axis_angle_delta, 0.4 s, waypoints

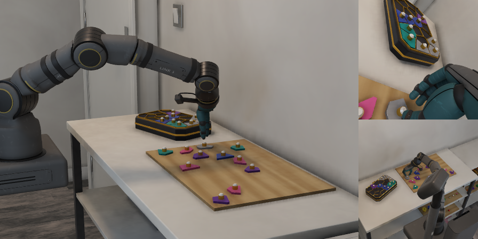R 575 -90 50, 0 0 -100, 44 90 0, 18, tips 12 24 104, 18 54 106, 3 55 105. Base. Camera -118 -1612 513, 36 90 -24, 93 -38 -1

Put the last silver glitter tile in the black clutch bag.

position: 0.0 0.0 -2.5; gripper: 1.8; index: 0.0 0.1 0.0; middle: 0.0 0.0 0.0
base: 0.0 0.0 0.0
